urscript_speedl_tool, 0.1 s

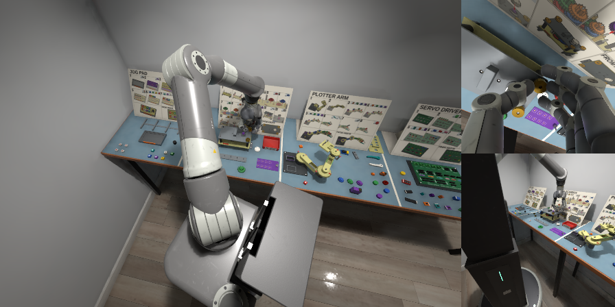R 110 758 692, 3 100 1, 94 -4 35, 19, tips 0 -18 175, 30 13 176, 0 24 179, -30 11 175. Base. Head -64 56. Camera 874, 0 83 56, 100 0 0

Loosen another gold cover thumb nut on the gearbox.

speedl(in_tool([-0.005, -0.002, 0.000, -0.02, 0.05, -1.89]), a=5)
rq_move(248)
set_thumb([0.000, 0.000, 0.000])
set_index([0.000, 0.000, 0.000])
set_middle([0.000, 0.000, 0.000])
set_ring([0.000, 0.000, 0.000])
set_base([0.000, 0.000, 0.00])
set_head([0.00, 0.00])
